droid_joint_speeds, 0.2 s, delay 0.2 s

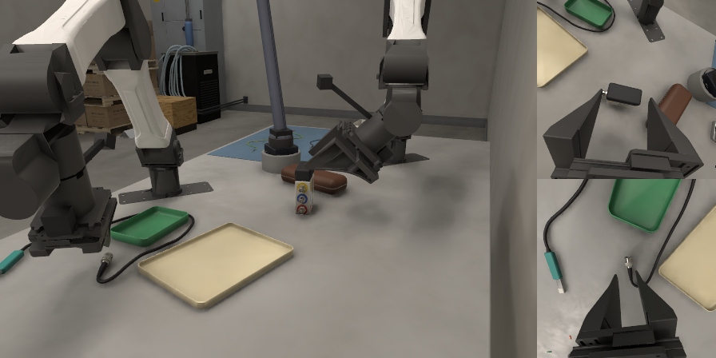R joints -23 35 79 80 92 -8, 352 -436 50, -22 6 -97, 25 97 0, 30. L joints 37 24 97 56 45 97, 271 -49 107, -40 -58 -71, -85 53 5, 75. Camera 937 -391 319, -88 34 -32, 36 93 -2

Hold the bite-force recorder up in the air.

[0.00, 0.27, -0.03, 0.03, 0.02, 0.12, 0.61, 0.06, 0.01, 0.01, -0.08, 0.04, -0.01, 0.00]
